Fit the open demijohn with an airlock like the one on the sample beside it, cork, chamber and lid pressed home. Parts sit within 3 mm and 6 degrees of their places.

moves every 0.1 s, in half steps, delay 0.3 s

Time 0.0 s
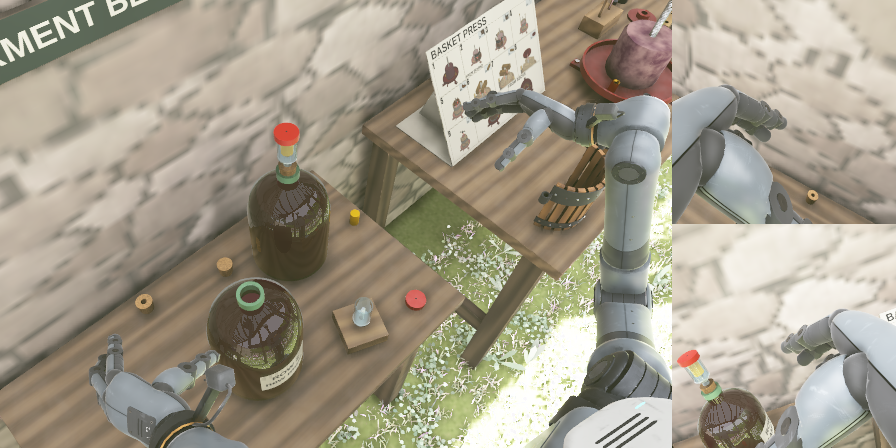C555 R573663412419556479470492595096t517487622i529606624m506607625r482607621e645721366 L459664316503563578600502495096t517513622i529394624m506393625r482393621e468684204

hold
B500500494
B500500479
R502500501 B500500460
R505500503 L503500504 B500500446
L505500504 B500500442
R503500499 B500500450
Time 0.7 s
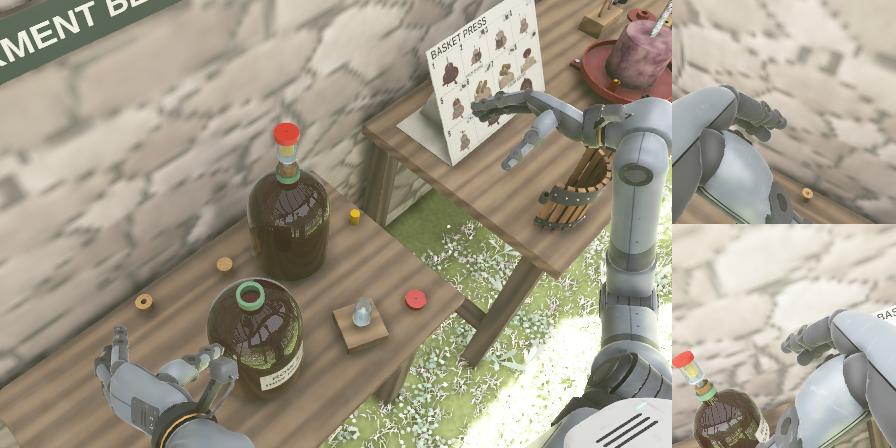C555 R579663412419556482474492596096t517487622i529606624m506607625r482607621e647721365 L460664321506562578600502491096t517513622i529394623m506393625r482393621e467684206

B500500465
L497498497 B500500486
R494500498 L495500496
L497500497
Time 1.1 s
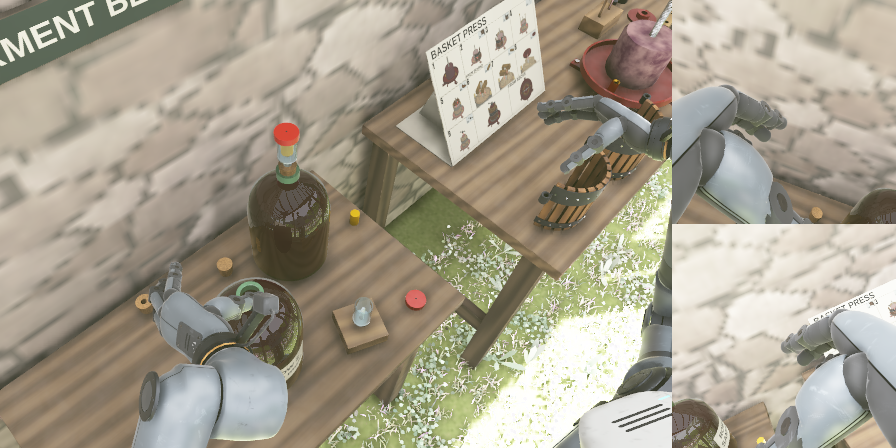C555 R605663412417555496490493599096t517487622i529606624m506607625r482607621e664721354 L473664341518563576597502475096t517513622i529394623m506393625r482393621e460684227

hold
hold
hold
hold
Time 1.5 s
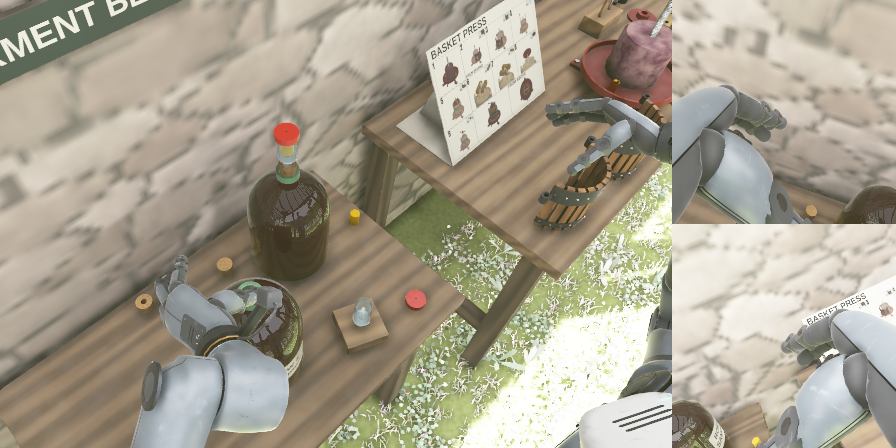C555 R605663411417556497491492599096t517487622i529606624m506607625r482607621e666721352 L473664342519563576597502474096t517513622i529394623m506393625r482393621e459684230

hold
E506496
E526485
E550471
E563463
E553468
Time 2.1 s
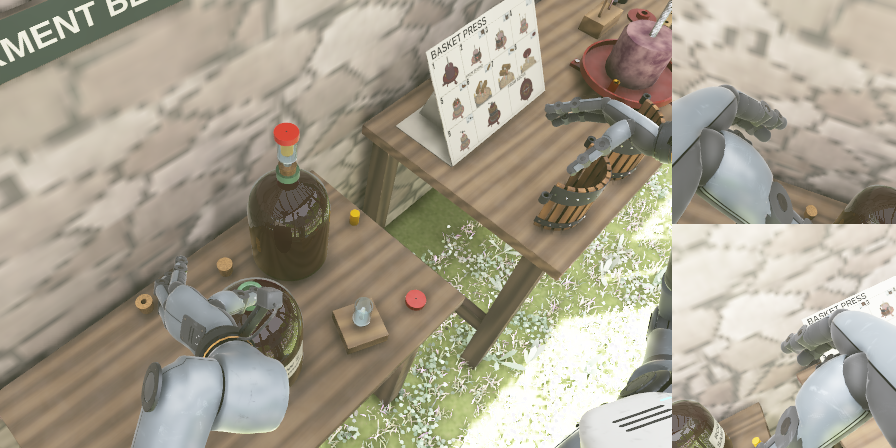C555 R605663411417556497491492599096t517487622i529606624m506607625r482607621e666721352 L473664342519563576597502474096t517513622i529394623m506393625r482393621e459684230

hold
hold
hold
hold
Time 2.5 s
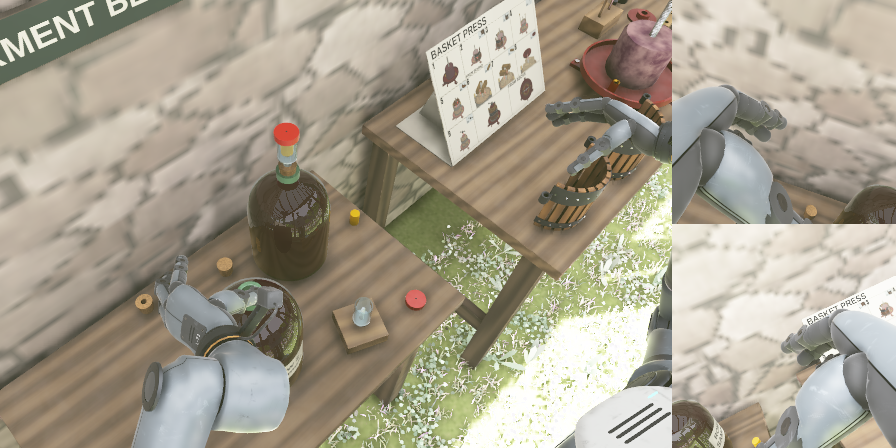C555 R606663411417556497491492599096t517487622i529606624m506607625r482607621e666721352 L473664342519563576597502474096t517513622i529394623m506393625r482393621e459684230

hold
R498500499
hold
Lm500501500
Lm500515500r501508501
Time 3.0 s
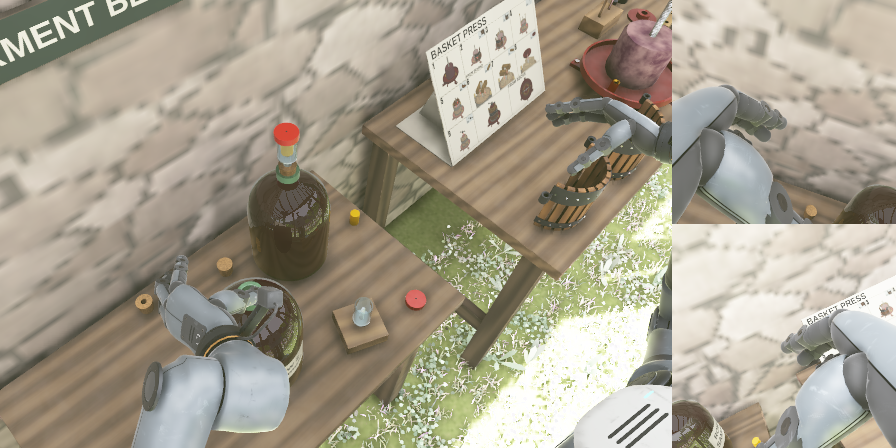C555 R606663411417556497491492599096t517487622i529606624m506607625r482607621e666721352 L473664342519563576597502474096t517513622i529394623m506393625r482393621e459684230

Lm500547486r503537497
Li500501500m500555466r505562472
Lm500542454r504554453
Lm500518465r501527452
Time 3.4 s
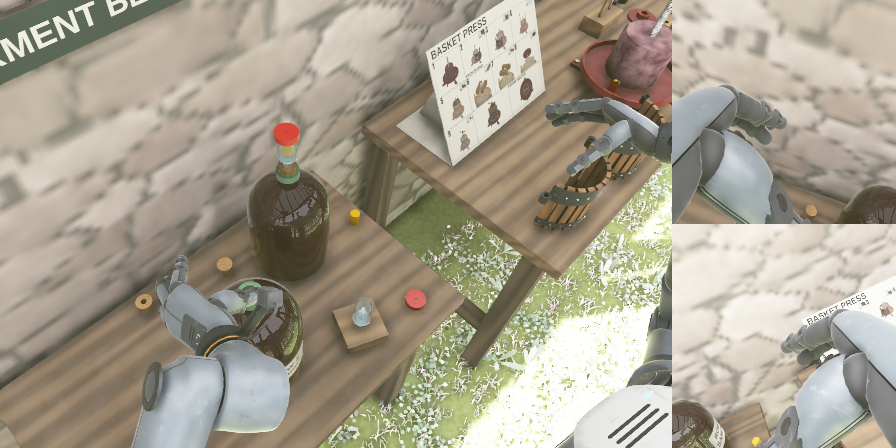C555 R605663411417556497491492599096t517487622i529606624m506607625r482607621e666721352 L473664342519563576597502474096t517513622i529394623m506403625r483399622e459684230

hold
Lr500500490
Lr500500497
L497504501t500495502i499510502
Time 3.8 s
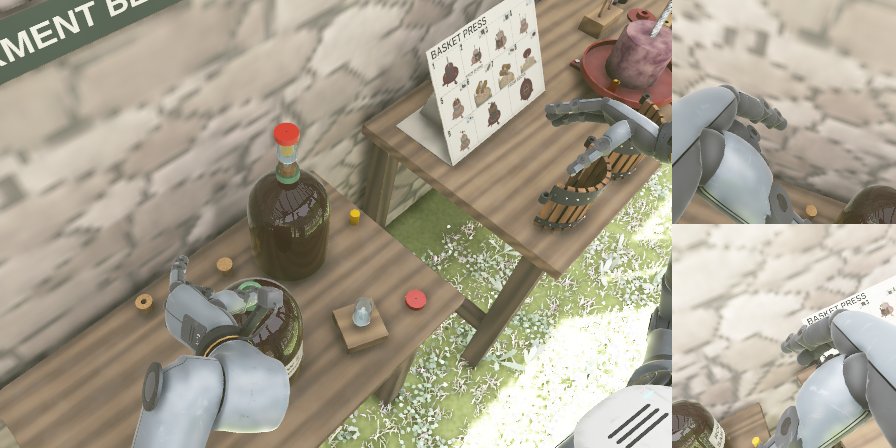C555 R605663411417556497491492599096t517487622i529606624m506607625r482607621e666721352 L473664342519563576597502474071t517513622i529395624m506456578r487460573e459684230

L492512502t500489502i498516502r500500499
L484526506498498499500i499515501
L474540511498496499500t500490500i500504499
L463556517499496497500t500491500i500503500
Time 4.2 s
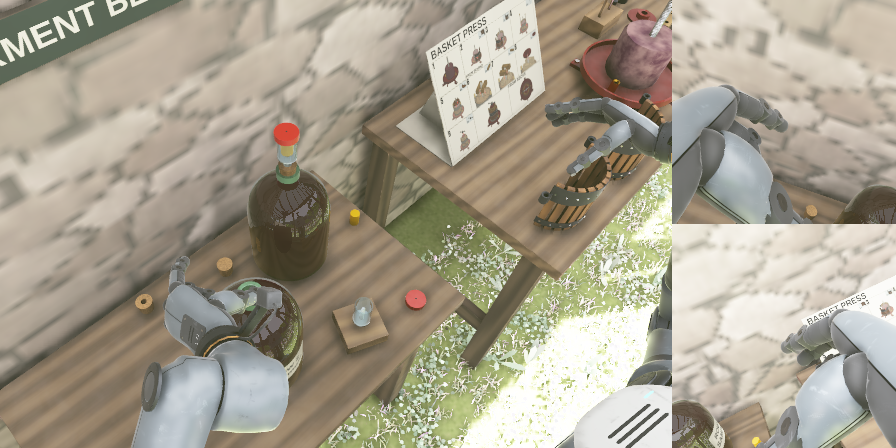C555 R605663411417556497491492599096t517487622i529606624m506607625r482607621e666721352 L473664342519563576596502474065t517510623i528401625m506456575r487460567e459684230

L454572520498494496500t500494500i500506500m500500499r500500499
L446584525498494496500t501478500i498525498m500500497r500500497
L444588528497494498500t500497500i500502500m500500499r500499500e503538502
L444588528497494498500t500503499i501493500m500500501r500500501e504542505
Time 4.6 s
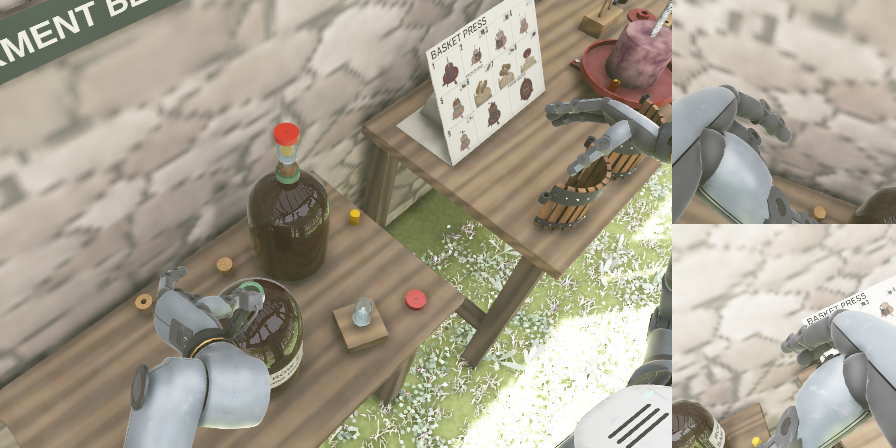C555 R605664411417556497491492599096t517487622i529606624m506607625r482607621e666721352 L466675345518563575597500476047t517497624i527411625m506456575r487460567e460687228

L444588528498492496500
L445590526498492496500
L447588527498492496500
L445588529498492496500
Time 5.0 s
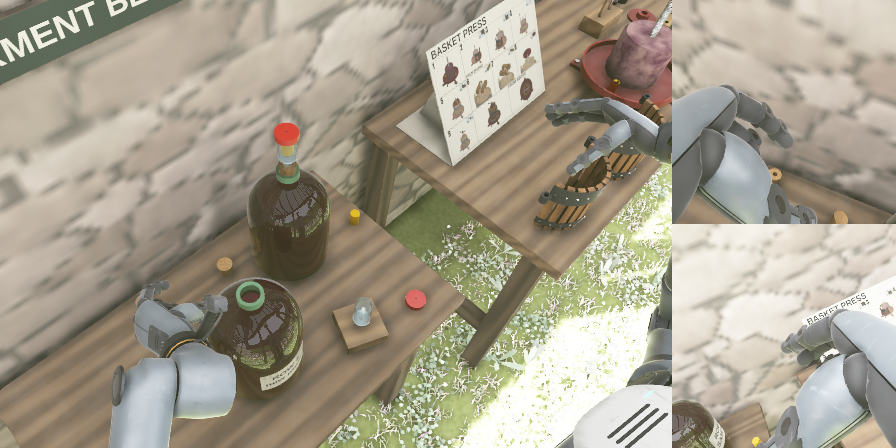C555 R605663411417556497491492599096t517487622i529606624m506607625r482607621e666721352 L453694351517565574598497481039t517492624i527416625m506456575r487460566e460695228

L446590532497494498500
L447590530497494498500
L447590530498492496500e509542534
L447590530498492496500e509542537
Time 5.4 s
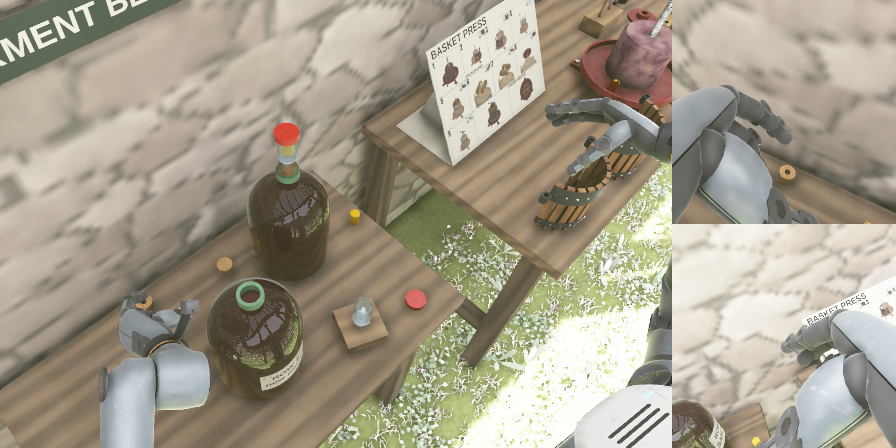C555 R605663411417556497491492599096t517487622i529606624m506607625r482607621e666721352 L441714358515566574599493486044t517495623i527413625m506456575r487460567e461703231

L448590528498494496500e510536540
L448586528499494497500
L451586528498492499500
L458576525498494499500
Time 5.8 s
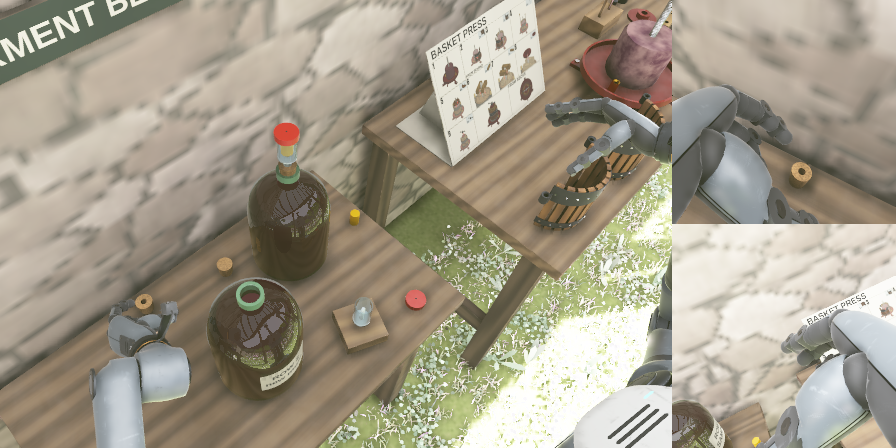C555 R605664411417556497491492599096t517487622i529606624m506607625r482607621e666721352 L429735365513567573599490491044t517495623i527413625m506456575r487460567e463712239

L465562520499496497500
L474544514499496497500
L482528510500496500500
L490514505
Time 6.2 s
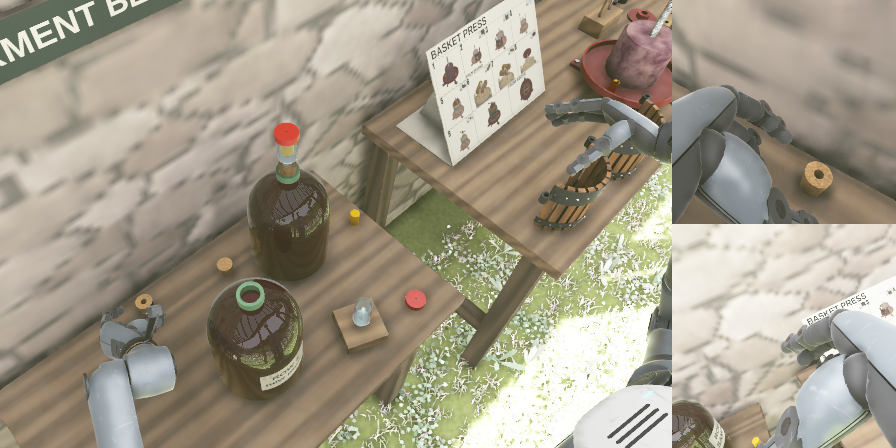C555 R605663411417556497491492599096t517487622i529606624m506607625r482607621e666721352 L419753370512568572599488495044t517495623i527413625m506456575r487460567e465717248

hold
L498500499
hold
hold
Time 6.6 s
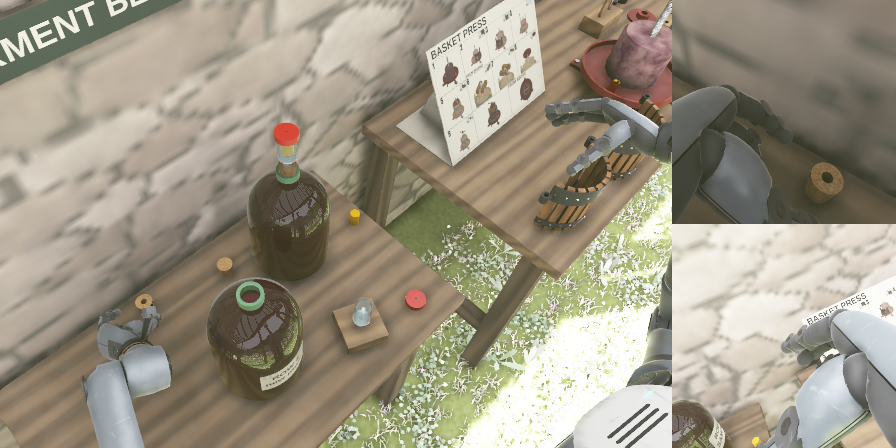C555 R605664411417556497491492599096t517487622i529606624m506607625r482607621e666721352 L415759372511568573599487497044t517495623i527413625m506456575r487460567e467719253

hold
L500502504t500495500i500503500
L500506512t500493500i499508500
L500510522i499511500
L500514529t500495500i500505500
R502500501 L503518533i500504500
L503520533
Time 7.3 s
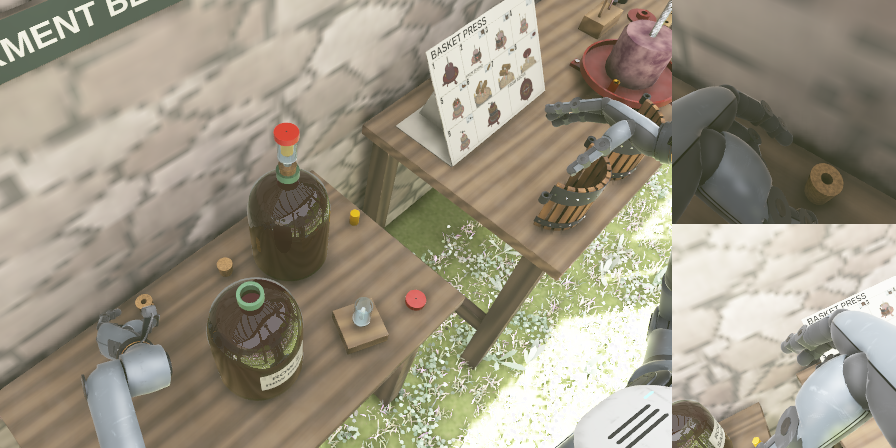C555 R605663411417556497491492599096t517487622i529606624m506607625r482607621e666721352 L415759373511568573599487497038t517491623i527416625m506456575r487460567e467719254

L501516527t500498500
L500514519t500500501i500501500
L501512510t500496500i500505499m500500499r500500499
R498500499 L500506507t500498500i500501500m500500499r500500501
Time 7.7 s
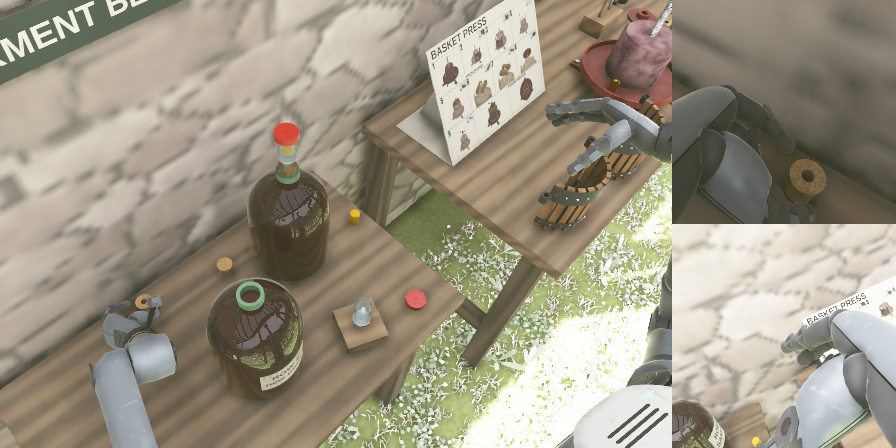C555 R606664411417556497491492599096t517487622i529606624m506607625r482607621e666721352 L415763380511568573599487497030t517486623i526424625m506456575r487460567e469720262

Lt500497500i500502500r500500499
Lt499499500i500497500m500500501r500500501
Li500498500m500500501
hold
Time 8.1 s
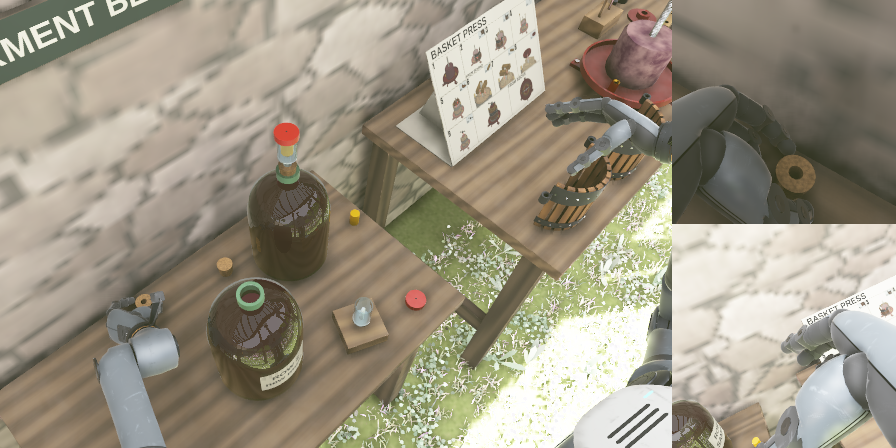C555 R605663411417556497491492599096t517487622i529606624m506607625r482607621e666721352 L415766383511568573599487497026t517484623i526427625m506456574r487460566e470720266

Lt500497500i500502500
L500502500t500495500i499504500
Li499504500r500500499
Lt500496500i499504500
L500500500t500496500i499504500
Lt500496500i499504500
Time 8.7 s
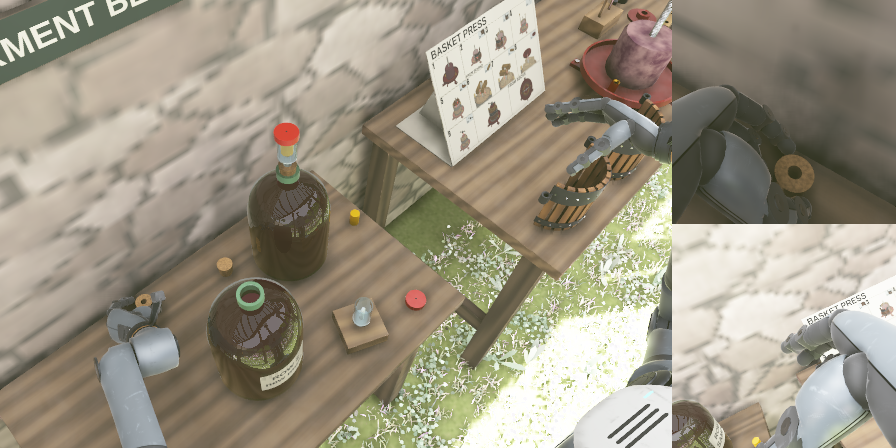C555 R605664411417556497491492599096t517487622i529606624m506607625r482607621e666721352 L415766383511568573599487497023t517481624i526427625m506456575r487460567e470720266

Lt500496500i500502500
L500492500t501498499i500503499m500500499
L501484498t501494498i500507498m500500497r500500498
L504468491500504500500t501491498i499510497r500500497
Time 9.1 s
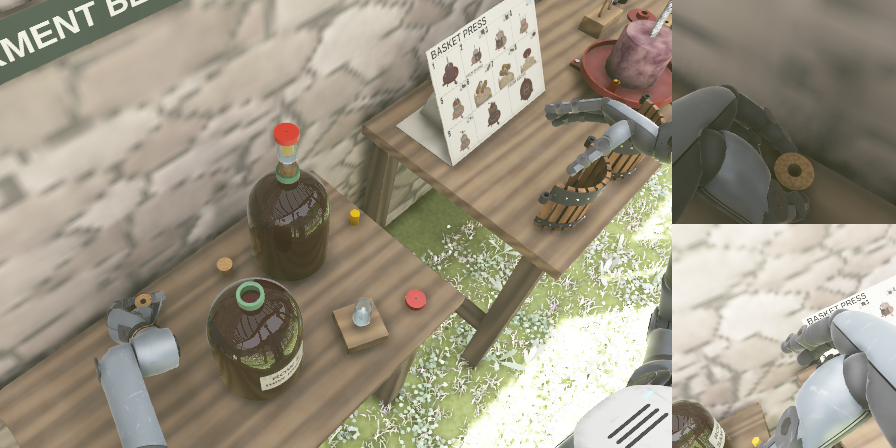C555 R605664411417556497491492599096t517487622i529606624m506607625r482607621e666721352 L415766384511568573599487497017t517477624i526431625m506456575r487460566e470720267

L509454482500508500500m500500497r500500497
L516438472500510500500m500500497r500500497e484492454
L526424464500514500500t502491498m500500497r500500497e484490444
L531418456500520500500m500500497r500500497
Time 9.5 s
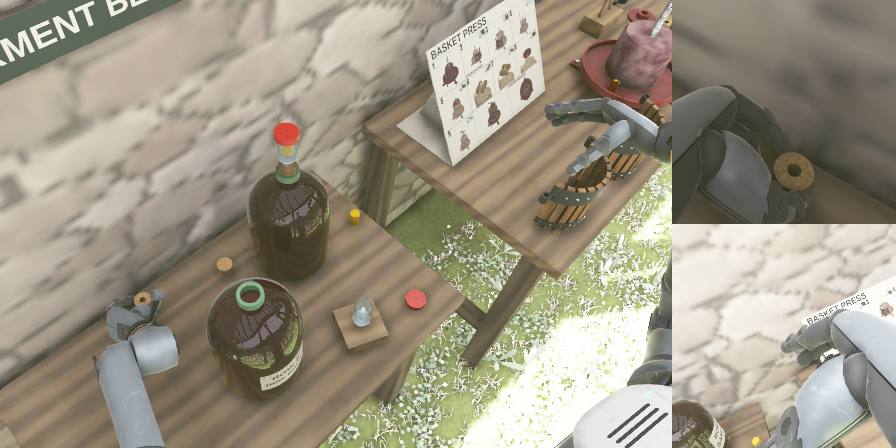C555 R605664411417556497491493599096t517487622i529606624m506607625r482607621e666721352 L416762383512568572599487496015t516476623i525432624m506456573r487460565e469719265

L537414450501522498500m500500497r500500497
L541414448499524497500
L544414450499524497500m500500497r500499497
R502500501 L549414453501524498500
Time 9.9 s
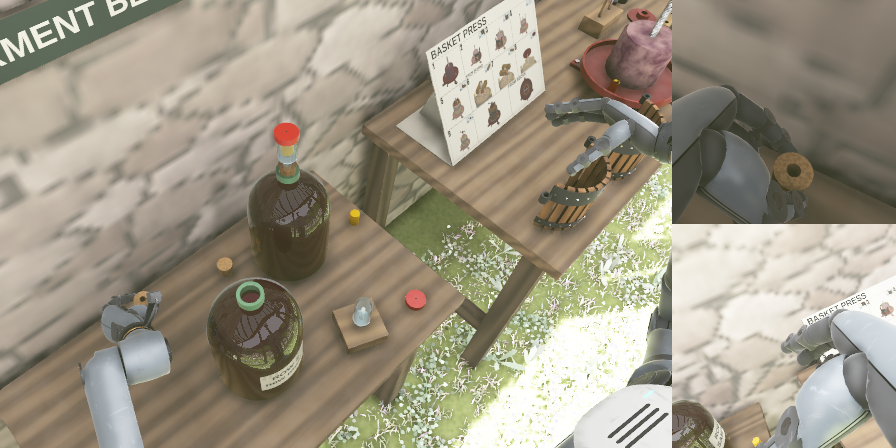C555 R605664411417555497491492599096t517487622i529606623m506607625r482607621e666721352 L421747375519568571598488486015t516475623i525432624m506456569r487460561e465716252

L553414455500524500500m500500497e495474452
L554414457500524500500i499509498m500499498r500499499e497472457
L556416458501522498500e497468460
L558418461499522497500e498470466
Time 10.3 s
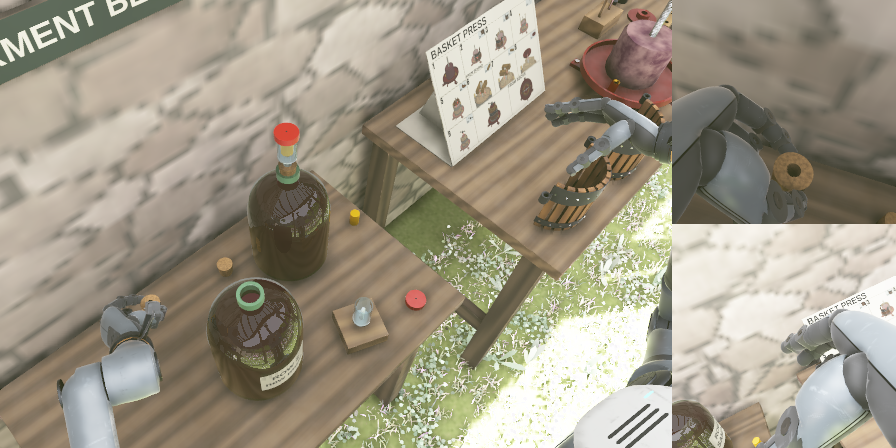C555 R605664411417555497491492599096t517487622i529606624m506607625r482607621e666721352 L432728364531568567594487469015t516475623i525432624m506456566r487459558e462708238

L563418465499524497500
L567422467501524498500
L566426471500524500500
L557436478500520500500
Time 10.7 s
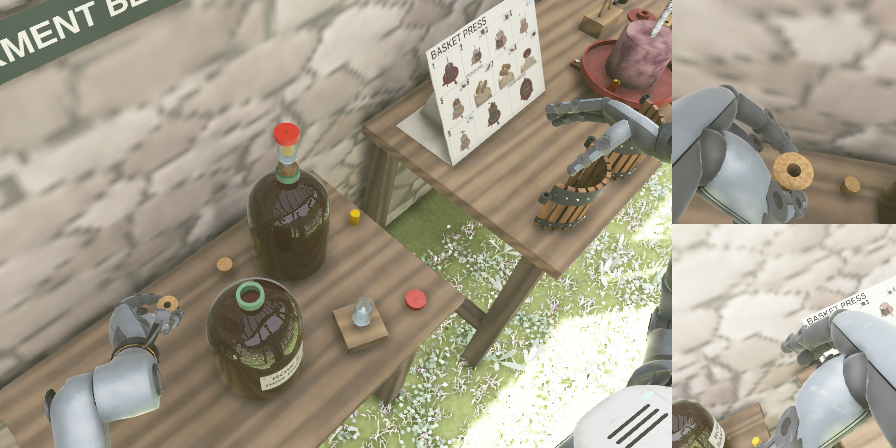C555 R605664411417556497491492599096t517487622i529606624m506607625r482607621e666721352 L445710354541568560588487454015t516475623i525432624m506455564r487458557e461702230

L548448485501516498500
R498500499 L534464491499512497500
L520478494498508499500
L509490497500506500500
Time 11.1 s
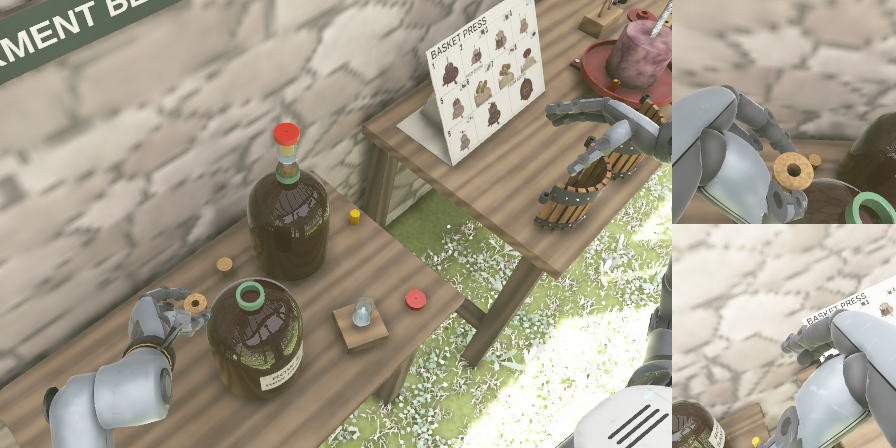C555 R606664411417555497491492599096t517487622i529606624m506607625r482607621e666721352 L460694347550568553579488440015t516475623i525432624m506455564r487458557e461696226

hold
L500500500
hold
L502500501
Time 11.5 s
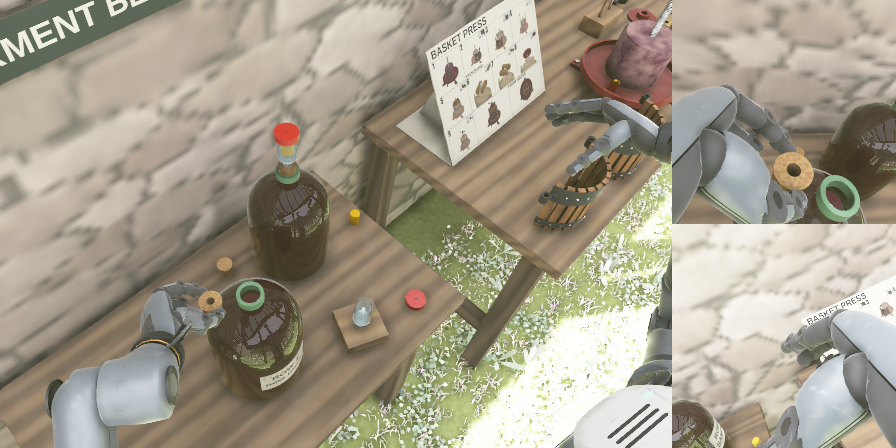C555 R605664411417556497491492599096t517487622i529606624m506607625r482607621e666722352 L465689346554568549575487435015t516475623i525432624m506455564r487458557e461695227

L507500504
L512502510
L525504521
L536506528
R502500501 L541508532498500499500
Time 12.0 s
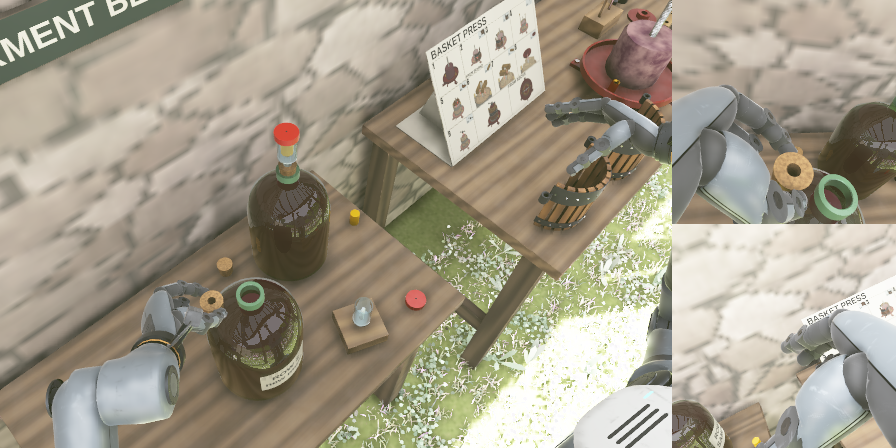C555 R605664411417556497491492599096t517487622i529606624m506607625r482607621e666722352 L466689346555568549575487435015t516475623i525432624m506455564r487458557e461695227

L541510532
L531512525
L521514516
R498498499 L510514507
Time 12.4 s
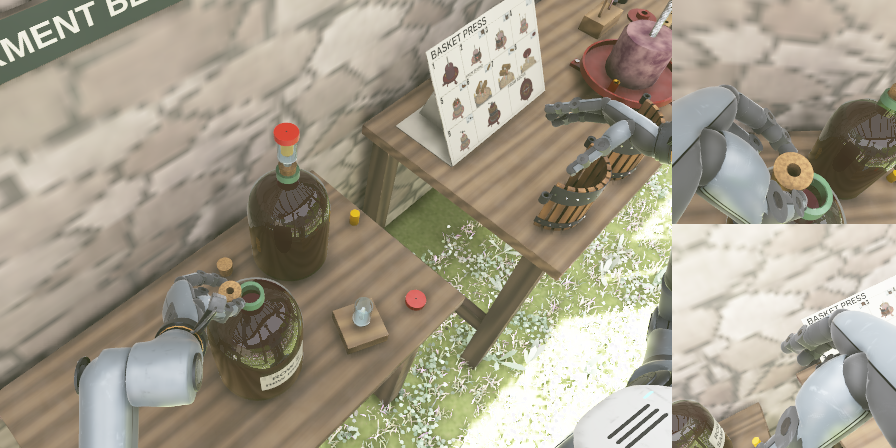C555 R605664411417556497491492599096t517487622i529606624m506607625r482607621e666721352 L473691352555568548575486435015t516475623i525432624m506455564r487458557e459695232

L503514499
L501514498
L500510500t503491499r500499500
L500508500
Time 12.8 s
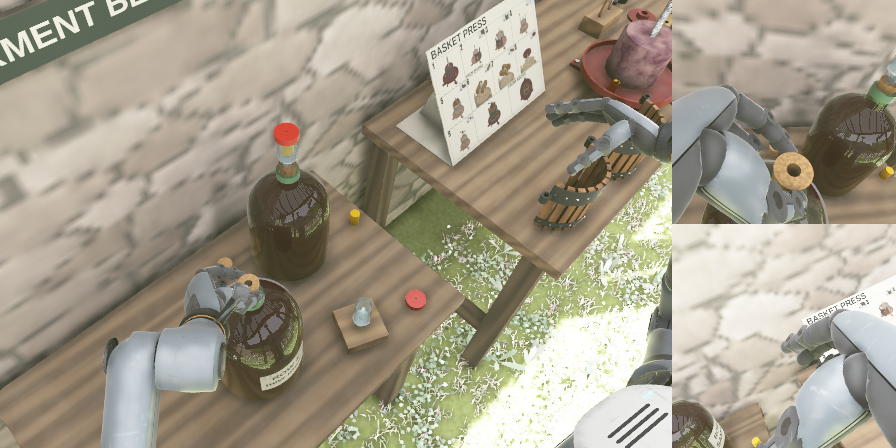C555 R605663411417556497491492599096t517487622i529606624m506607625r482607621e666721352 L478694356555568548575486435015t516475623i525432624m506455564r487458557e459696236

L500508500
hold
hold
hold
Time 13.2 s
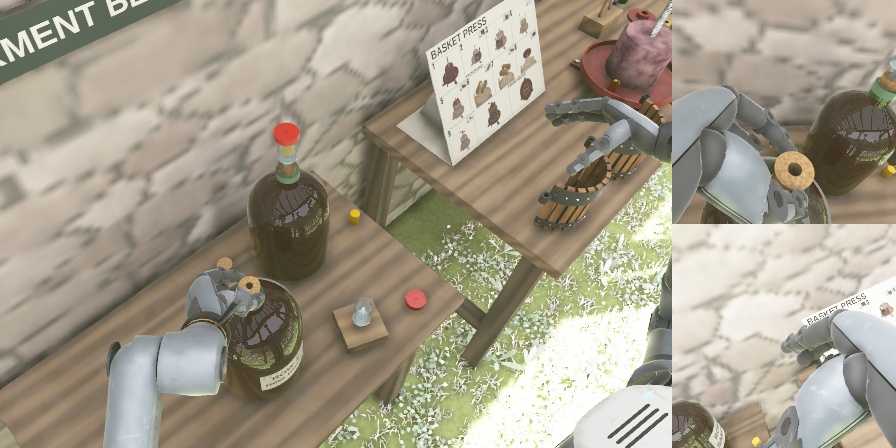C555 R605663411417556497491492599096t517487622i529606624m506607625r482607621e666721352 L478696356555568549575486435015t517475623i525432624m506455564r486457557e459697235

Lt501496499i500505499
R500500500 L500506500t499500500i500500501
Lt500501500i500499500
L500502500t500502500i500498500
L500494500497498501500t500502500i500498499
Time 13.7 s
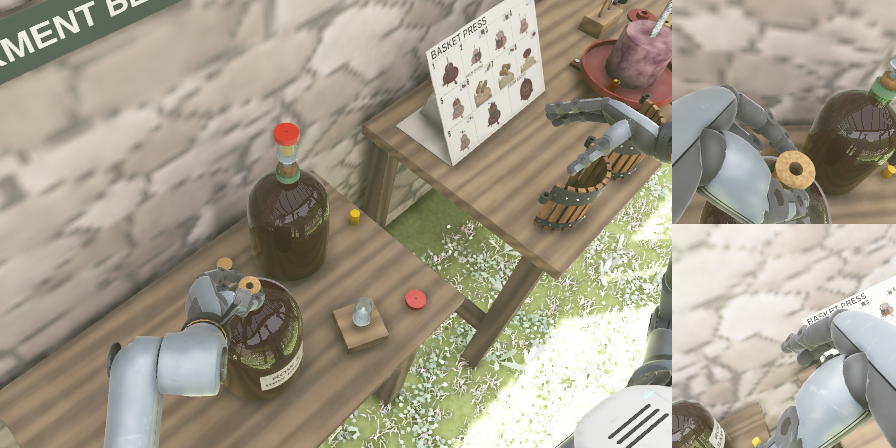C555 R605663411417556497491492599096t517487622i529606624m506607625r482607621e666721352 L478696356555568549575486435015t518475623i525432624m506455564r486457557e459697235

L500484500497496498500t500503500i500497500
R503500499 L498476499497494498500t500504500i500497500m500501503r500501503
L496470500495492497500t500504500m500501507r500501505
R500500500 L496474500495494497500i500498500m500501507r500501505
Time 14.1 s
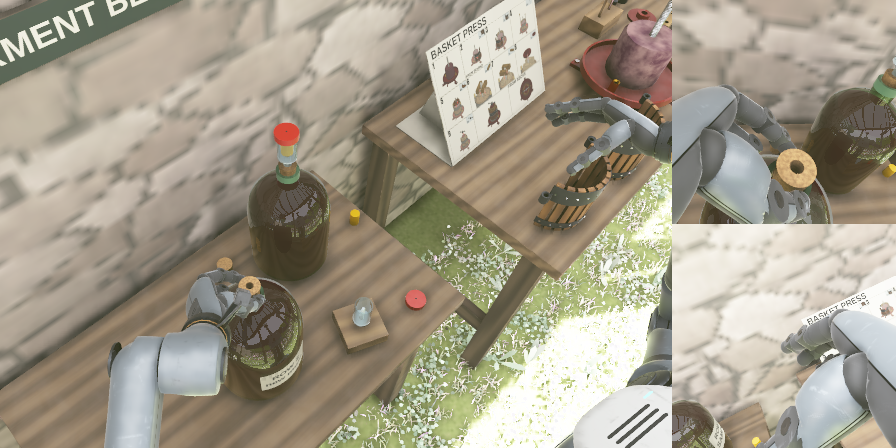C555 R605663411417556497491492599096t517487622i529606624m506607625r482607621e666721352 L478696356555569548575486435018t517477624i526430625m506455564r486457557e459696235

L498482499497496498500m500500506r500501505
L498492499m500500504r500501505
Lm500500503r500501504
Lm500500502
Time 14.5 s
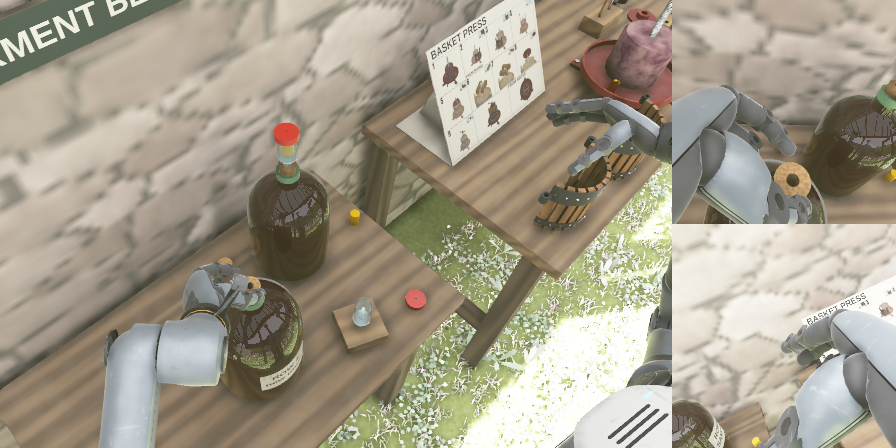C555 R606663411417556497491492599096t517487622i529606624m506607625r482607621e666721352 L477691356554569549578482440023t517481624i526427625m506456570r487458561e458693238

hold
Lt500497500i500502500
Lt499491500i499508500
Lt500488500i499511500
Lt500489500i499511500
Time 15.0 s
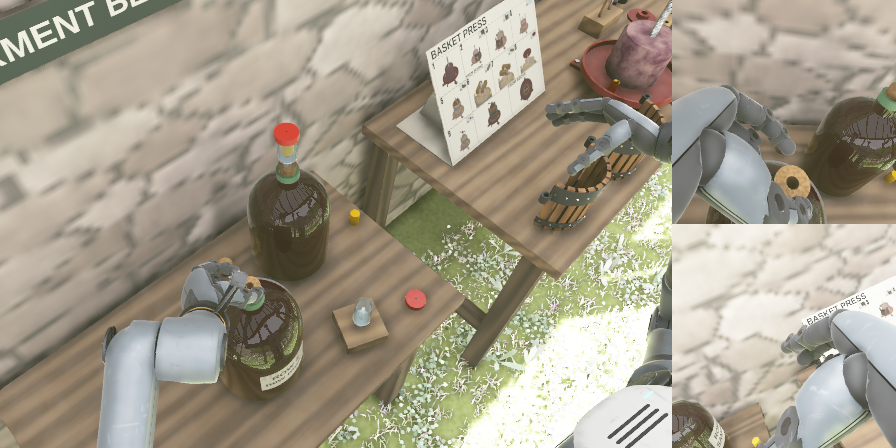C555 R606663411417556497491492599096t517487622i529606624m506607625r482607621e666721352 L477690356554569549578481441024t517482624i526426625m506456574r487460566e458692238

Lt500495500
Lt501488497i499513496m500500499r500500499
Lt500499500i500502500m500500501r500500501
Lt500498501i500501501
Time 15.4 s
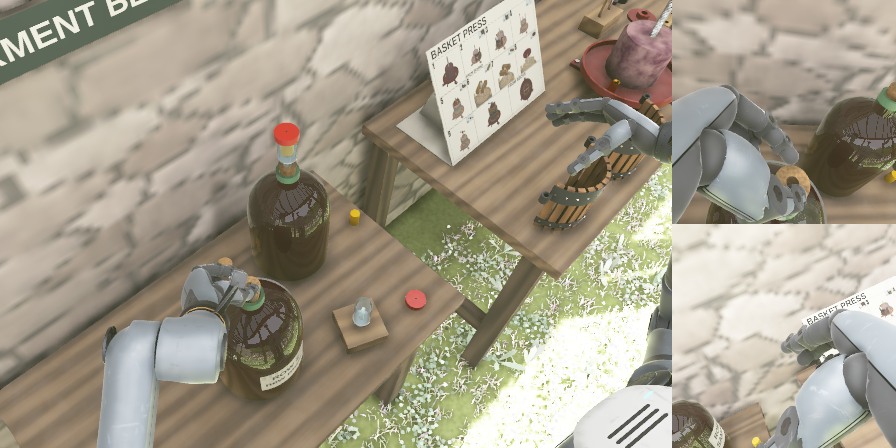C555 R606663411417556497491492599096t517487622i529606624m506607625r482607621e666721352 L477690356554569549578481440006t517470624i525437625m506456574r487459566e458692238

Lt501493498i500506498m500499500r500501500
Lt504471487i498527485m500500497r500500497
Lt500495499i500504499m500500499r500500499
L500502500t501496499i500503499m500500497r500500497
